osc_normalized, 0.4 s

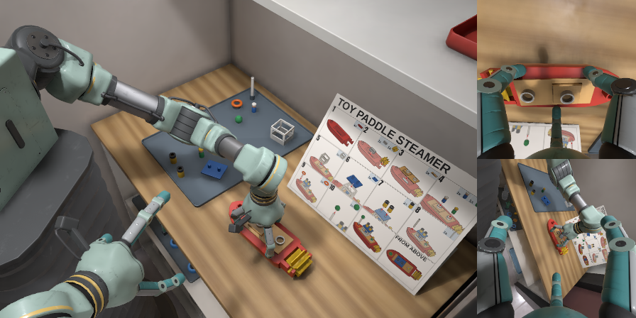R 368 -37 327, 7 84 -53, 96 8 26, 142, tips 0 -82 147, 71 41 147, -71 41 147. L 520 191 50, 0 1 -100, -100 4 0, 99, tips 0 55 146, 52 -31 146, -49 -28 146. Base. Camera 597 -318 881, -17 65 -74, 97 24 -1

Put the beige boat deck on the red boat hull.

[0.000, 0.000, 0.000, 0.000, 0.000, 0.000, -1.00, 0.000, 0.000, 0.000, 0.000, 0.000, 0.000, 0.000, 0.000, 0.000, -0.005, -0.006, 0.024, 0.000, 0.000, 0.000, -0.34, 0.000, 0.000, 0.000, -0.030, 0.014, 0.007, 0.000, 0.000, 0.000, 0.000, 0.000, 0.000]
